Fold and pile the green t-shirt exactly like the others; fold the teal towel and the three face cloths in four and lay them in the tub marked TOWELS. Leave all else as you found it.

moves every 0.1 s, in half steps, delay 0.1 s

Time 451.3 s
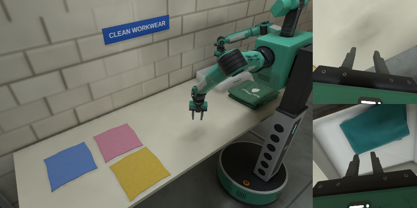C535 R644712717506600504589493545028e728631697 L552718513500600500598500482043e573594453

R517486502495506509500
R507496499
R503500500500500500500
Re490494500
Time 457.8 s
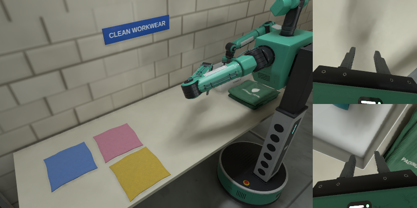C535 R648714669500600501594500466046e732631697 L580717588500600500575500434046e539655505

R513510442500532500500 L564502547500514500500
R513510445499530498500 L564504544500512500500
R511508446499530498500 L562504541500512500500
R511508449500528500500 L560504535500510500500
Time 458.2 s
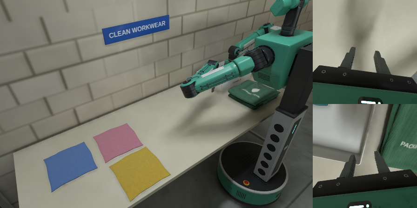C535 R651716656500600500583500444046e729635697 L593717599500600500567500426046e541665523

R510508451498526501500e483512498 L559502530501510502500e514524567
R510508454498526501500 L556502527503510500500
R510506457500524500500 L552502525500508500500
R509506460500522500500 L548504523500508500500
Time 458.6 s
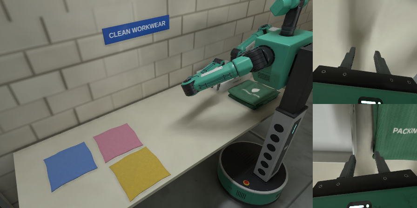C535 R652718646500600500569500428046e726638696 L606718606499600500562501421046e544671537

R507506464500520500500 L546502523500508500500
R507506469500516500500 L540502519500506500500
R505502481499510498500 L524500512
hold
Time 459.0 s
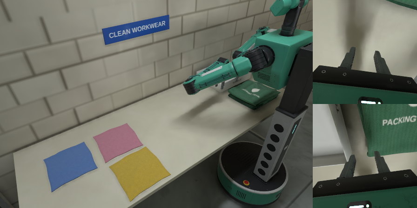C535 R654720639500600501558501419046e722642695 L615719611499600500557500418046e548676548

hold
L500498497
hold
hold
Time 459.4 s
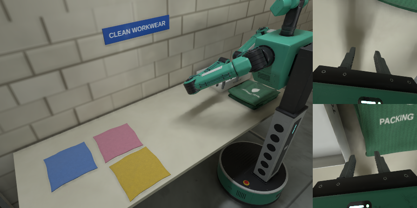C535 R654720638500600500557500418046e722642695 L616719612499600500557500418046e549676549

B500501500
B499504500
B498509500
B497514500
B496519500
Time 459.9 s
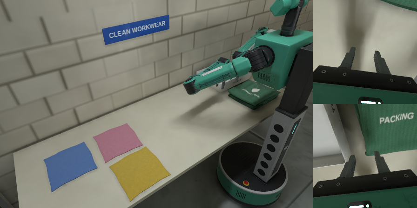C535 R653720637500600500557500418046e721642694 L615719611499600500557500418046e548676547

B495523500
B495528500
B494532501
B493537501
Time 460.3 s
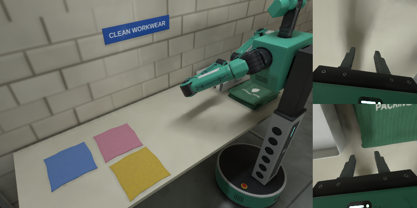C535 R646720630500600500557500418046e714642687 L608719603499600500557500418046e541676540

B492541500
B491545500
B490548500
B489552501
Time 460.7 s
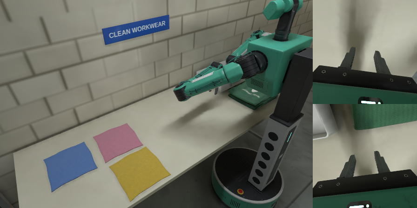C535 R634720617500600500557500418046e701642674 L596719591499600500557500418046e528676528

B488556501
B488558500
B488561500
B487564501
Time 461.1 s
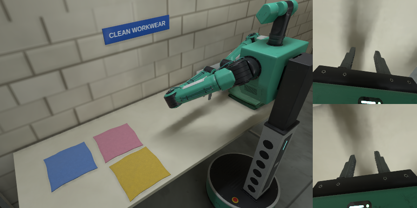C535 R617720599500600500557500418046e685642657 L579719573499600500557500418046e512676510

B487567501
B486569500
B486570500
B485572501
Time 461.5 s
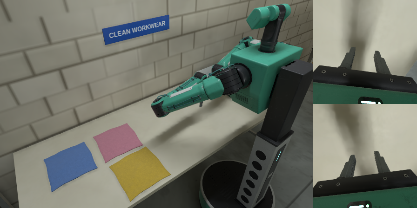C535 R597720579500600500557500418046e664642636 L559719552499600500557500418046e492676489

B485573501
B485574501
B486574500
B485574500
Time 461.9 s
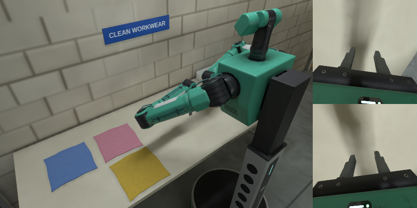C535 R574720555500600500557500418046e642642613 L536719529499600500558500418046e470676465

B485574501
B485573501
B485573500
B485573500
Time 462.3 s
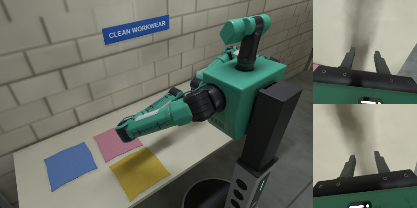C535 R552720532500600500557500418046e619642590 L514719505500600500558500418046e447676442

B486570501
B486568501
R503500500 B487567501
B487566500
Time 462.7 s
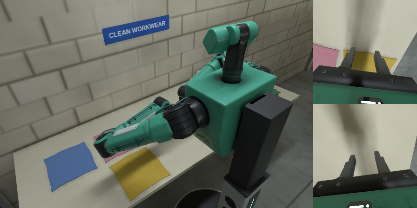C535 R530720509501600500558500418046e597642567 L492719482500600500558500418046e426676419

B487562500
B488559501
B489557501
B489553500
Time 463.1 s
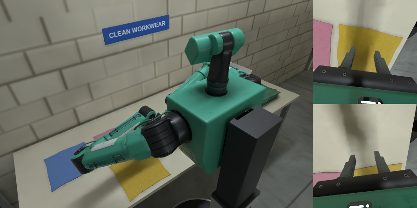C535 R510720488501600500558500418046e578642547 L473719462500600500558500419046e406676398

B490550500
B491546501
B491543500
B492538500
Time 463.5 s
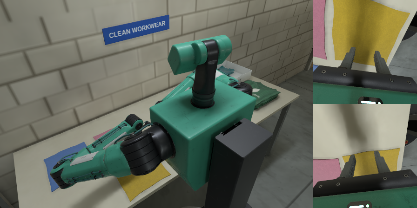C535 R495720472500600500558500418046e562642531 L457719446500600500558500419046e391676382

B493534500
B494530501
B495526500
B496521500
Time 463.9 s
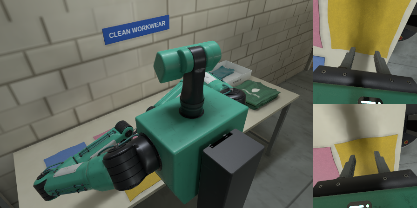C535 R484720461501600500558500418046e552642519 L447719434500600500558500419046e381676371

B497516500
B498511500
B499506500
hold
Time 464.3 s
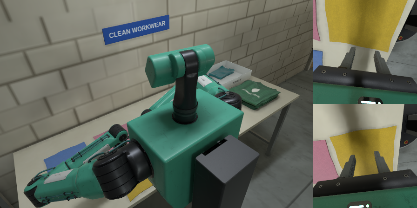C535 R479720456501600500558500418046e546642514 L441719429500600500558500419046e375676365

hold
R502520499 L502520499
R500544497 L500544497
R498562497 L498562497
